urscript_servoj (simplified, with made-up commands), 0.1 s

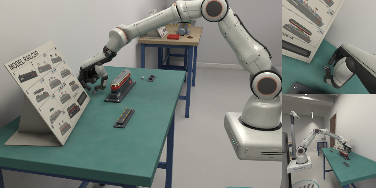R joints 13 32 82 -9 34 -9, 794 -148 15, 0 0 -100, 97 -22 0, 6, tips 24 47 154, 25 87 157, 9 61 103, -14 58 91, -30 57 80. Torso joints 397. Base. Camera 486 1193 485, 6 -94 -34, -100 -6 0
servoj([0.2265, 0.5589, 1.4264, -0.1533, 0.5865, -0.1495])
rq_move(245)
set_thumb([0.024, 0.047, 0.154])
set_index([0.025, 0.087, 0.157])
set_middle([0.009, 0.061, 0.103])
set_ring([-0.014, 0.058, 0.091])
set_little([-0.030, 0.057, 0.080])
set_torso([0.397])
set_base([0.000, 0.000, 0.0000])

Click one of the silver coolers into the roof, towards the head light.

servoj([0.2333, 0.5387, 1.3943, -0.1623, 0.6482, -0.1787])
rq_move(238)
set_thumb([0.025, 0.044, 0.154])
set_index([0.025, 0.089, 0.156])
set_middle([0.009, 0.062, 0.105])
set_ring([-0.014, 0.058, 0.092])
set_little([-0.030, 0.056, 0.081])
